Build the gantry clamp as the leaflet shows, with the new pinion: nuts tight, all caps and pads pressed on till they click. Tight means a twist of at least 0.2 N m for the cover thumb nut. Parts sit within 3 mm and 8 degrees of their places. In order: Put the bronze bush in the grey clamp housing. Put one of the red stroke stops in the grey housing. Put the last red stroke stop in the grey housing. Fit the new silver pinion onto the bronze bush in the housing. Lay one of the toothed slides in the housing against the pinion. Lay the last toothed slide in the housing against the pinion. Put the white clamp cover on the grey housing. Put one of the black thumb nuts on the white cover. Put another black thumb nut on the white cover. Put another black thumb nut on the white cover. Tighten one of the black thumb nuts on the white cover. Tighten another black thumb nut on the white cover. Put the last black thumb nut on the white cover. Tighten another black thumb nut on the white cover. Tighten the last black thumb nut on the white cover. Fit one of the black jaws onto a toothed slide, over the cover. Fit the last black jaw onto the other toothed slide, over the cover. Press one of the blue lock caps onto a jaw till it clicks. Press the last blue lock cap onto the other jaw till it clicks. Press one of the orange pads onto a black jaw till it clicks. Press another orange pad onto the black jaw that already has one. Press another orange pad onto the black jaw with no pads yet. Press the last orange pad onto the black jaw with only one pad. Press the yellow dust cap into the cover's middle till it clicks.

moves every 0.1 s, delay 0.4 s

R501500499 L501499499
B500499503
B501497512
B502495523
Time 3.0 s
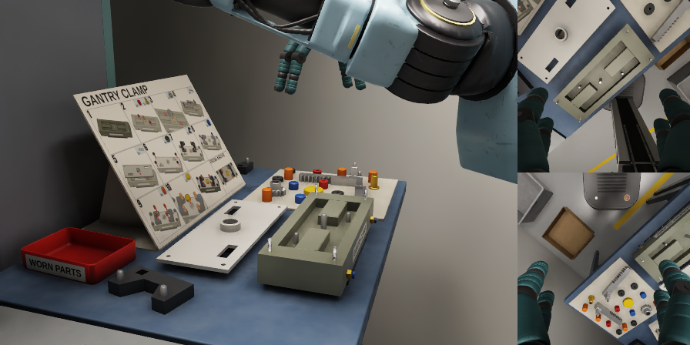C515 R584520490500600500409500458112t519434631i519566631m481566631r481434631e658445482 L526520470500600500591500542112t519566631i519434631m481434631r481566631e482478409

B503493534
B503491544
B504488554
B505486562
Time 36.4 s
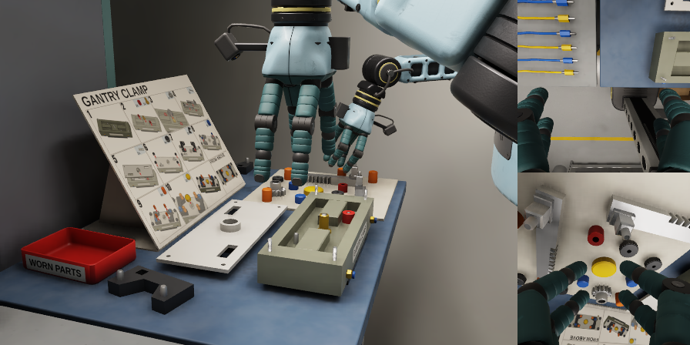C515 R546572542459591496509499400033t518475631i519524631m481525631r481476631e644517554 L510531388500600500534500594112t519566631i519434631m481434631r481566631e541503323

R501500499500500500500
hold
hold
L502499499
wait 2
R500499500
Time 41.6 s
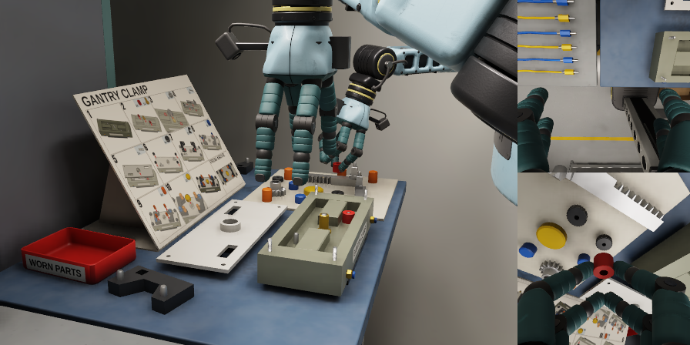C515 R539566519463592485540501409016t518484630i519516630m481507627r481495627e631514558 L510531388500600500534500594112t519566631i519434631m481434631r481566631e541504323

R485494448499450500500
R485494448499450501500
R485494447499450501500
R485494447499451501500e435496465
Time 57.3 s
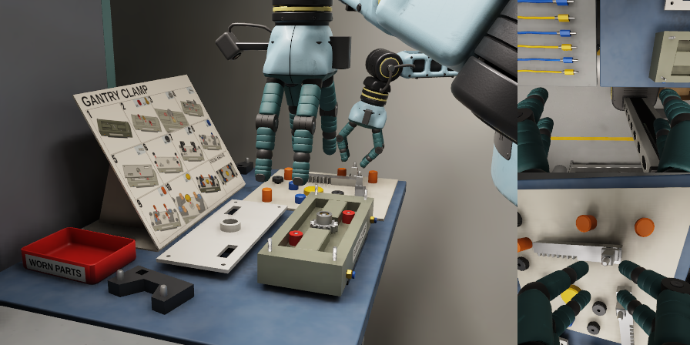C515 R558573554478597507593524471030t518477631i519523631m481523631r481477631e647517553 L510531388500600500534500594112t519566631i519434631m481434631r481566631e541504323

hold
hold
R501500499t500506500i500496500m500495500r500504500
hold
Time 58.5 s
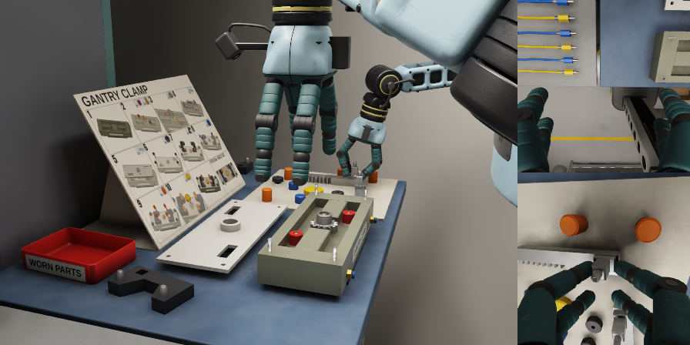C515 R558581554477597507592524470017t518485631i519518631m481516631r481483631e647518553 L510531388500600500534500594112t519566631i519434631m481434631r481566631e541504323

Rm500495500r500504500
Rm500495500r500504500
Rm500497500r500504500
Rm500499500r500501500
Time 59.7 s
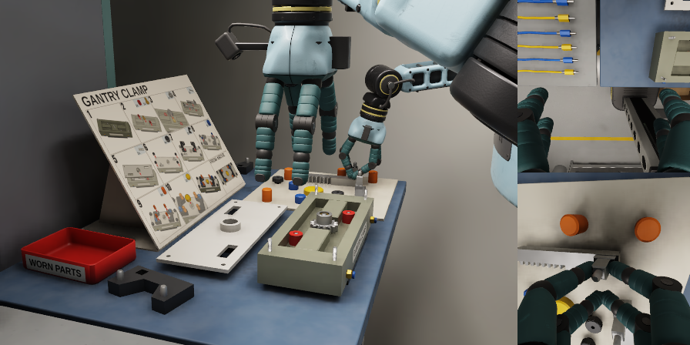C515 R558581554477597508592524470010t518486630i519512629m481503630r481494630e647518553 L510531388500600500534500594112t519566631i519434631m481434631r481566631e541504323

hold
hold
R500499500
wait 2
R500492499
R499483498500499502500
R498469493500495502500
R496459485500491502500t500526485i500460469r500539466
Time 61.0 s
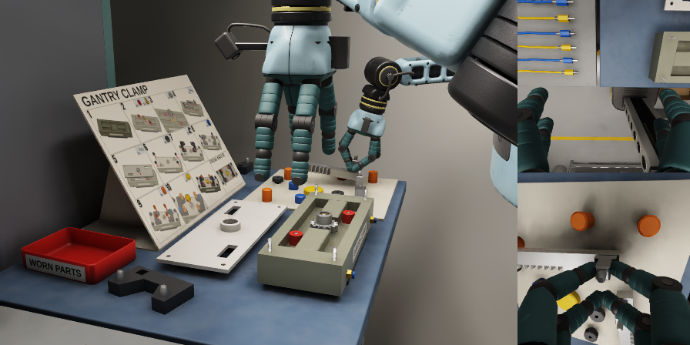C515 R558575553477597506593524473008t518489629i519513630m481503630r481494630e647517553 L510531388500600500534500594112t519566631i519434631m481434631r481566631e541504323

R480485442500463503500
R480487441499462503500
R480487441499462503500e460485506
R481488441499462503500e455483504
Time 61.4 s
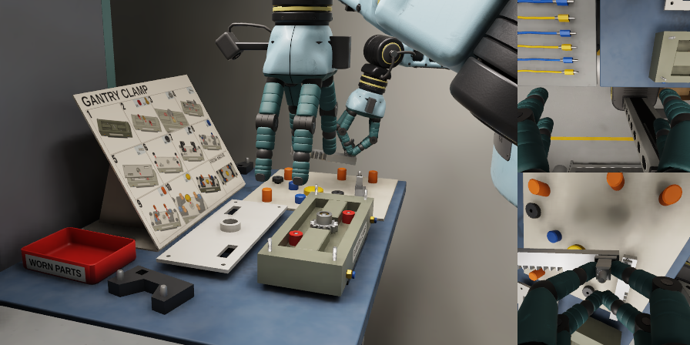C515 R553563539474597500597526501008t518489629i519513630m481503630r481494630e643516555 L510531388500600500534500594112t519566631i519434631m481434631r481566631e541504323

R480488442499462503500e452483502
R480488442499462503500e448484498
R480487442498462503500t500524486i500459467e445483493
R481490442498463502500
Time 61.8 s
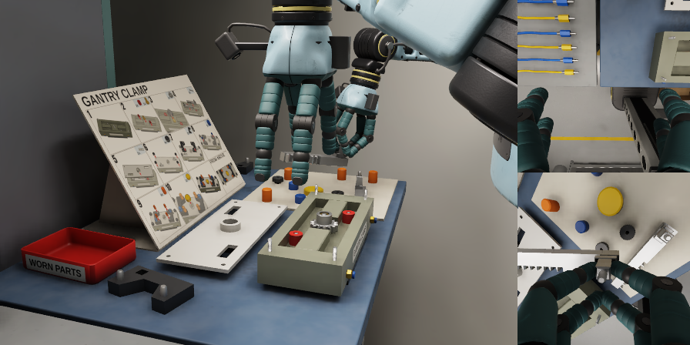C515 R545560519475596488586528542008t518489629i519513630m481503630r481494630e630513558 L510531388500600500534500594112t519566631i519434631m481434631r481566631e541504323

R483501448497467502500
R486513457497473502500
R491520472498482502500
R496520486
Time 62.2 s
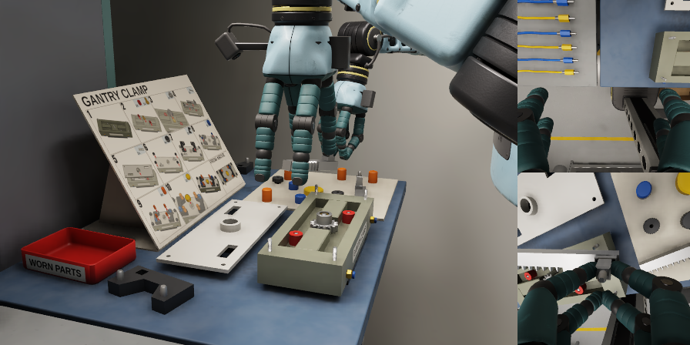C515 R538556499482596477559529575008t518489629i519513630m481503630r481494630e612506558 L510531388500600500534500594112t519566631i519434631m481434631r481566631e541504323

R500514495
hold
hold
hold
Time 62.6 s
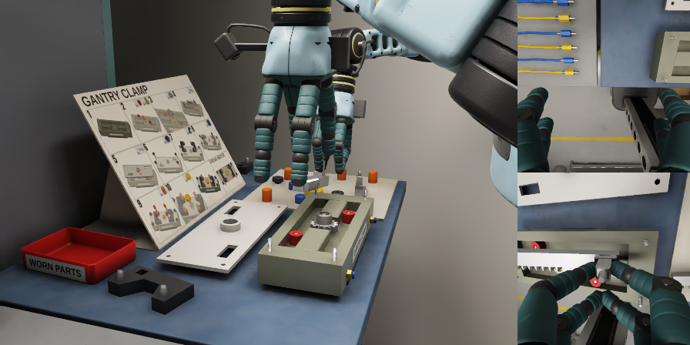C515 R533561486489595472534530589008t518489629i519513630m481503630r481494630e596505554 L510531387500600500534500594112t519566631i519434631m481434631r481566631e541504323

R501498500498500501500i499459466
hold
hold
hold
hold
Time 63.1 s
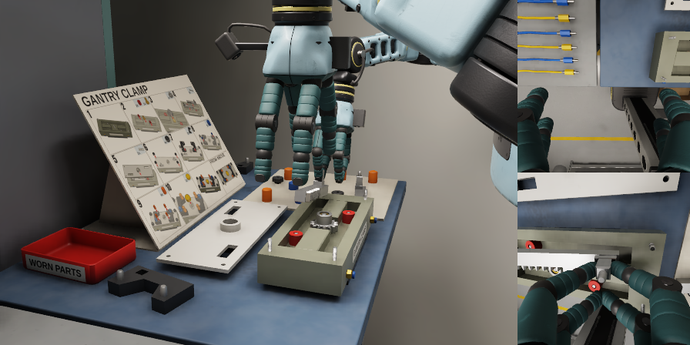C515 R533564485489595471533531589008t518489629i519513630m481503630r481494630e595506553 L510531387500600500534500594112t519566631i519434631m481434631r481566631e541504323

hold
hold
R502498501
hold
Rt501524487i499458465
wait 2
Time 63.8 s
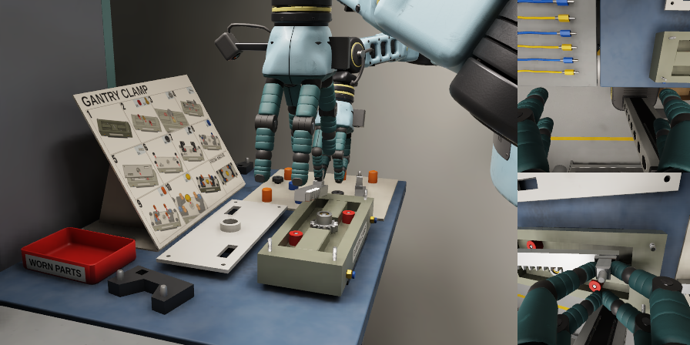C515 R533564485489595470533532589008t518489629i519513630m481503630r481494630e595507554 L510531387500600500534500594112t519566631i519434631m481434631r481566631e541504323

R501498499500500501500
R500498499503500500500
R500498498505500499500
R500498498506500498500
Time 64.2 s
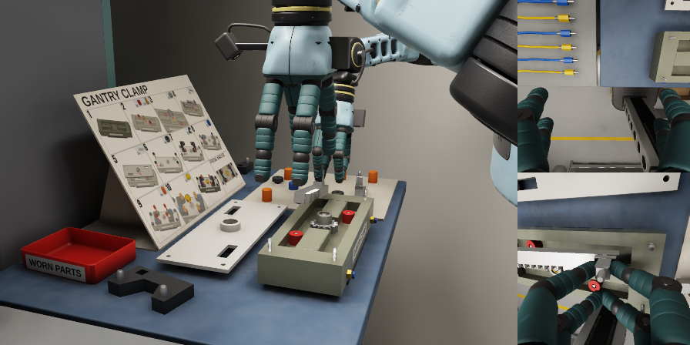C515 R533564485489595470533532589008t519488629i519513630m481503630r481494630e596507554 L510531387500600500534500594112t519566631i519434631m481434631r481566631e541504323

R500498498507500498500
R500498498507501498500
R500499498507501498500
R500498498506501498500
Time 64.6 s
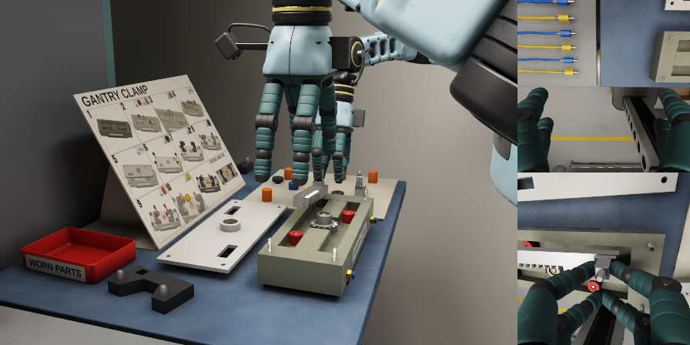C515 R533564485490596474533527590008t519488630i519513630m481503630r481494630e594506553 L510531387500600500534500594112t519566631i519434631m481434631r481566631e541504323

R500499498505500498500
R500501498
R501504499
R501505500
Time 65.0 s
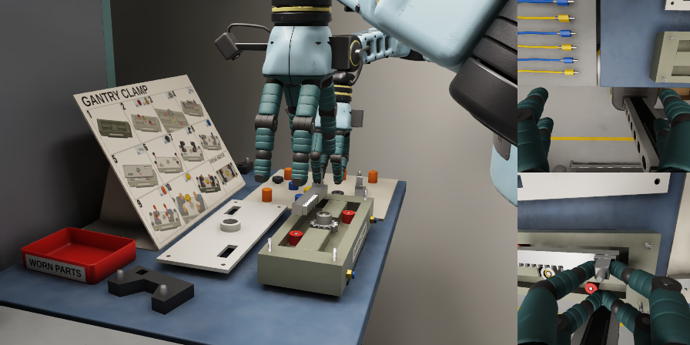C515 R533564485493598483535518592009t519488630i519513630m481503630r481494630e589504550 L510531387500600500534500594112t519566631i519434631m481434631r481566631e541504323

R502505501
R502505501
R502505500e499498498
R501504500e499500499
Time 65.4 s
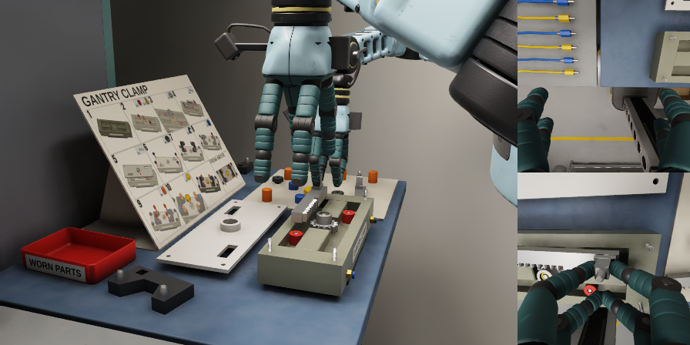C515 R532565484495599487535513593009t519488630i519513630m481503630r481494630e585503548 L510531387500600500534500594112t519566631i519434631m481434631r481566631e541504323

R501504500e498501498
R501505500500500501500
R501506500
R501504500501500501500
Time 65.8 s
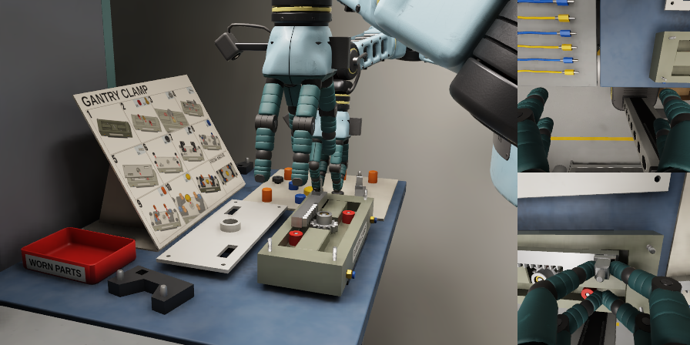C515 R532568484495599487535513593008t519488630i519512630m481503630r481494630e585504548 L510531387500600500534500594112t519566631i519434631m481434631r481566631e541504323

R501504500
R502504500501501500500
R501504500
hold
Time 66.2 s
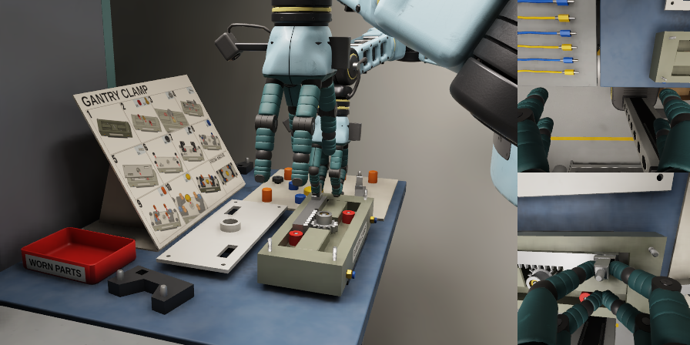C515 R532570484495599488535513593009t519488630i519512630m481503630r481494630e585504548 L510531387500600500534500594112t519566631i519434631m481434631r481566631e541504323

hold
hold
hold
R501500500501500500500t500514494i500476486m500477485r500523486 L500500492
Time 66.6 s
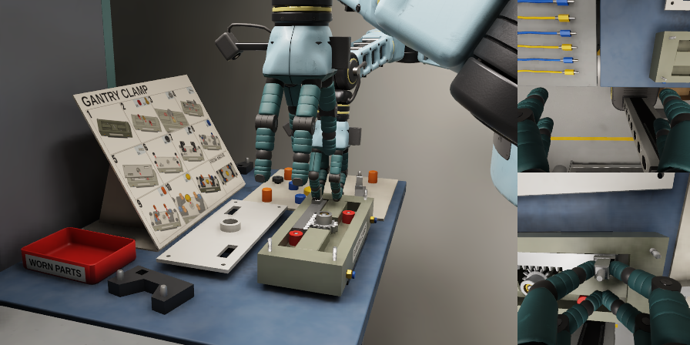C515 R532572484496599490535511593008t519488630i519512630m481503630r481494630e584504547 L510531387500600500534500594112t519566631i519434631m481434631r481566631e541504323

R501501500t500501500i500501500m500500499r500500501 L499500482
R501500500500500500500t500498500i500502500m500502500r500498500 L496499465
Rt500496500i500504500m500504500r500496500 L494499453
Rt500491500i500508500m500513500r500489500 L494499458
Rt500491500i500510500m500514500r500489500 L497500474
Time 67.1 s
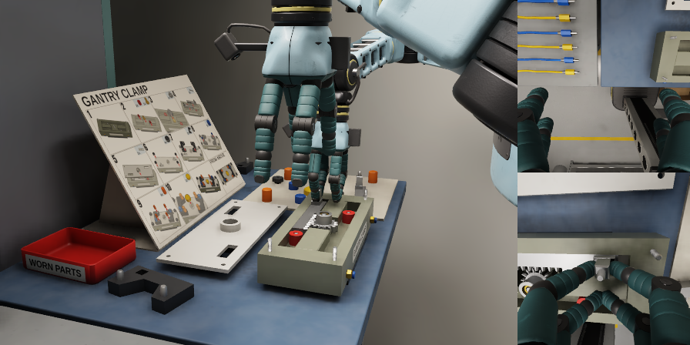C515 R532572484496599490535511593009t519488630i519512630m481503630r481493630e583505547 L510531386500600500534500594112t519566631i519434631m481434631r481566631e542504323

Rt500496501i500506501
Ri500501501m500507500r500495500
hold
hold
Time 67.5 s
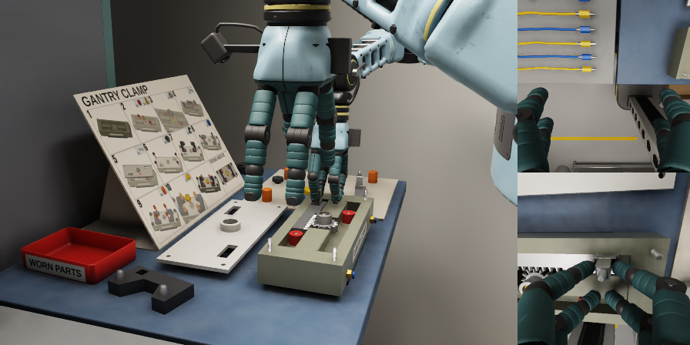C515 R532572484496599490535511593021t519481630i519518630m481511631r481487631e583505547 L508531372500600501534499594112t519566631i519434631m481434631r481566631e549510318

hold
hold
hold
L502499501
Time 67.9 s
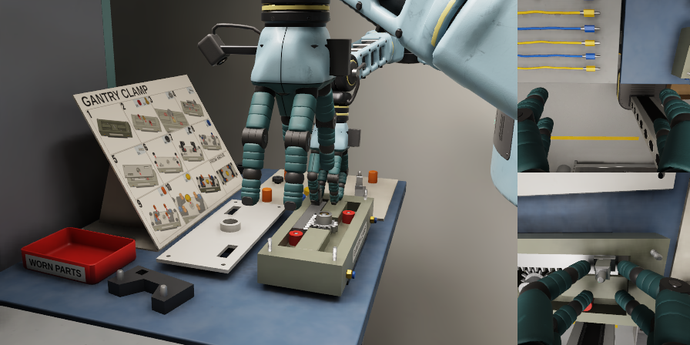C515 R532573484496599490535511593027t519479631i519522631m481520631r481480631e583505547 L507531371500600500534500594112t519566631i519434631m481434631r481566631e550511317

hold
L502499501
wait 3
R502497501
R502491501
R502482501500501500500t500498500i500502500m500502500r500497500
R503468504501507500500
R505459509502515499500
R508466517503526498500
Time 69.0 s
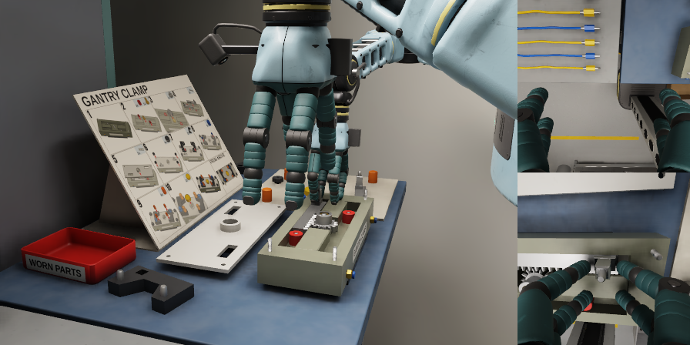C515 R532572484496599490535511593026t519479631i519521631m481521631r481480631e583505547 L508531371500600500534500594112t519566631i519434631m481434631r481566631e550510317

R510480524504536497500
R511494528504543496500e517494508
R512502531504546496500e517496507
R512505531503547495500e517497507
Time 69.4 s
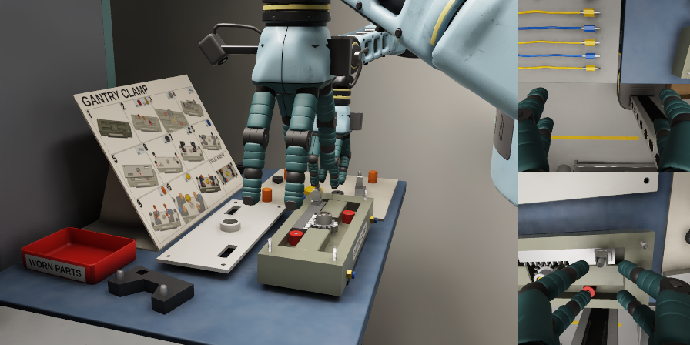C515 R533563485495599491542510590029t519477631i519523631m481523631r481477631e586501548 L508531371500600500534500594112t519566631i519434631m481434631r481566631e550510317

R513506531503547495500e517502508
R512506530502547494500e517502508
R512506530502547494500
R512506531501547494500
